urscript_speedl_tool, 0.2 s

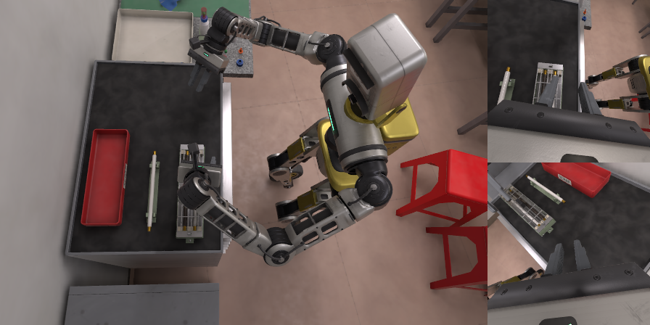R -65 907 584, -40 74 -54, -81 0 59, 21. L -29 927 343, 8 73 68, 99 -1 -11, 40. Base. Camera 1058, 9 94 34, 100 -9 0

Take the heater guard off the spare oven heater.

speedl(in_tool([0.002, -0.002, 0.004, 0.00, 0.00, 0.00]), a=5) # right
rq_move(205) # right
speedl(in_tool([0.000, 0.000, 0.000, 0.00, 0.00, 0.00]), a=5) # left
rq_move(162) # left
set_base([0.210, 0.013, 0.47])
